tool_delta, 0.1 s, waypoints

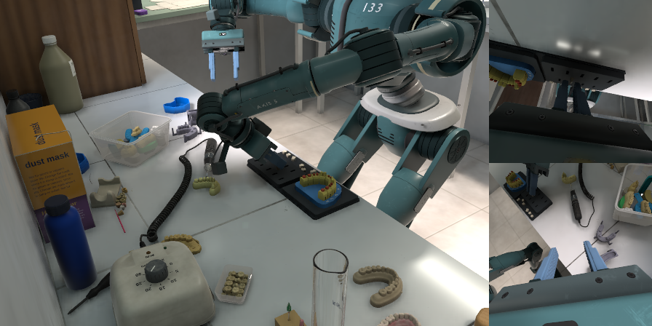R -76 373 1132, -1 77 -63, -100 0 1, 50. L 44 478 843, 59 73 34, -49 -1 87, 11. Base. Camera 515, -3 49 87, 100 6 0

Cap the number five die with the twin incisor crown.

R500500500500500500500 L502500508500500500500 B500500500
